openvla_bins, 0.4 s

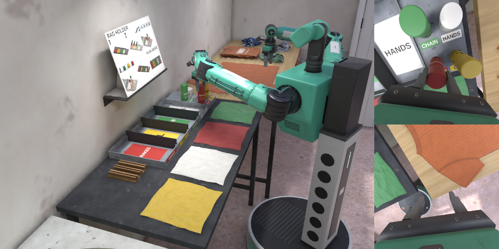R 524 -397 2190, 3 88 47, 61 -39 69, 63. L 87 -226 2117, 4 88 47, 77 -33 55, 44. Base. Camera 922, -3 -88 -47

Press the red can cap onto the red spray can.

128 128 128 128 128 128 147 128 133 131 128 128 128 96 128 128 128
